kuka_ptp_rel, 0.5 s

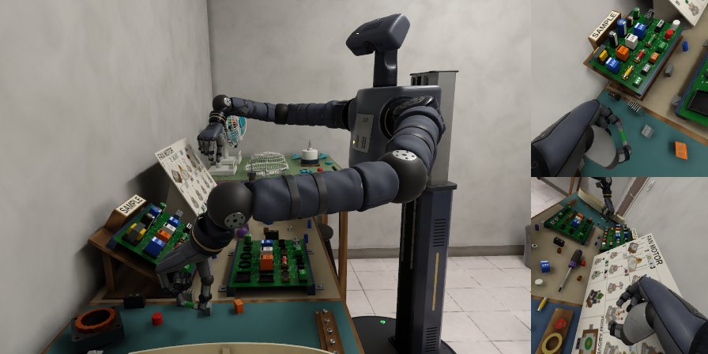R joints 89 54 -79 90 105 -66 -26, 580 -219 192, 0 0 -100, 50 86 0, 16, tips 15 25 124, 15 68 125, 6 44 74, -10 40 66, -21 39 60. L joints 65 54 -59 51 99 -62 -49, 647 466 50, 1 1 -100, -82 58 0, 20, tips 15 -22 124, 15 -71 125, 7 -44 66, -10 -41 58, -22 -41 53. Torso joints 634. Base. Camera 594 1064 401, -15 -97 -21, -99 16 -3

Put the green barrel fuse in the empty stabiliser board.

R: PTP_REL {A1 0.11, A2 -0.07, A3 0.03, A4 -0.11, A5 0.05, A6 -0.13, A7 0.01}
R: GRIP(16.0)
L: PTP_REL {A1 -0.25, A2 8.25, A3 -0.09, A4 19.79, A5 6.30, A6 -7.76, A7 -4.55}
L: GRIP(5.2)
L: SET_middle({middle_x 0.0, middle_y -0.3, middle_z -1.2})
L: SET_ring({ring_x -0.4, ring_y -1.4, ring_z -1.0})
SET_torso({t1 -1.2})
